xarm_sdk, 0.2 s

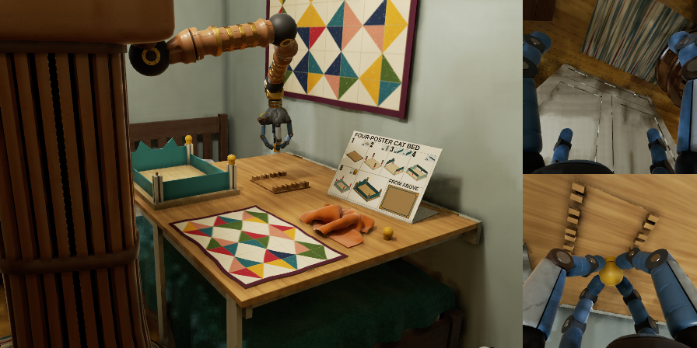R 530 -769 187, 7 -9 -99, 99 -9 8, 29, tips 0 -23 177, 25 0 178, 0 26 178, -23 0 178. L 664 327 40, 0 0 -100, 0 -100 0, 195, tips 0 110 179, 110 0 179, 0 -110 179, -110 0 179. Base. Camera -1393 -290 645, 94 -20 -29, -20 -98 2
right.set_servo_cartesian([530.0, -769.4, 186.7, 175.4, 4.6, 84.3])
right.set_gripper_position(124)
right.move_thumb(0.0, -22.5, 177.3)
right.move_index(25.1, 0.0, 178.0)
right.move_middle(-0.3, 25.7, 177.8)
right.move_ring(-23.0, -0.2, 177.6)
left.set_servo_cartesian([663.8, 327.5, 39.6, -179.9, 0.0, 0.0])
left.set_gripper_position(850)
left.move_thumb(0.0, 109.7, 178.8)
left.move_index(109.8, 0.0, 178.8)
left.move_middle(0.0, -109.8, 178.8)
left.move_ring(-109.8, 0.0, 178.8)
base.move(0.0, 0.0, 0.0)

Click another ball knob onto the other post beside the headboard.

right.set_servo_cartesian([545.3, -722.0, 196.8, 175.6, 4.3, 89.7])
right.set_gripper_position(59)
right.move_thumb(0.0, -1.6, 164.3)
right.move_index(-8.9, 0.8, 156.0)
right.move_middle(-0.3, -8.3, 156.8)
right.move_ring(10.0, 0.6, 156.6)
left.set_servo_cartesian([664.0, 327.5, 39.6, -179.9, -0.1, 0.0])
base.move(-0.1, 0.0, 0.0)
